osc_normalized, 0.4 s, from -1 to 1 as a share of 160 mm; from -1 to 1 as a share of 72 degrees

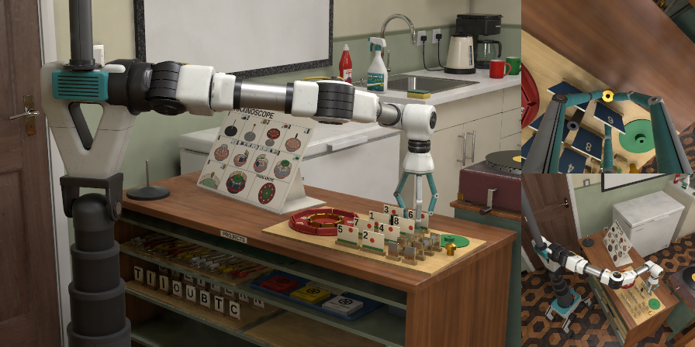R 395 -778 843, -1 0 -100, -36 -93 0, 40, tips 0 -18 200, 10 11 197, -41 23 200. Base. Camera -1827 -902 1543, 94 24 -25, 24 -97 0

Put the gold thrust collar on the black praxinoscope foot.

[-0.001, -0.002, 0.144, 0.000, 0.000, 0.000, 0.71, 0.000, 0.000, 0.000, 0.000, 0.000, 0.000, 0.000, 0.000, 0.000, 0.000, 0.000, 0.000]
